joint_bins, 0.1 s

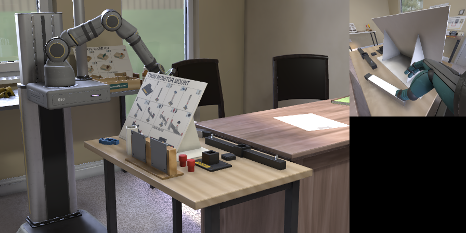R joints -65 56 8 91 109 -69 23, 367 373 116, 65 28 -71, 39 -92 0, 45, tips 13 11 104, 20 68 106, 5 68 105. Torso joints 587. Base. Camera 2065 -741 514, -81 54 -22, 56 83 -2

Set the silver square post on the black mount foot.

128 128 128 128 128 128 128 141 128 128 128 128 128 128 128 128 128 128 128 129 127
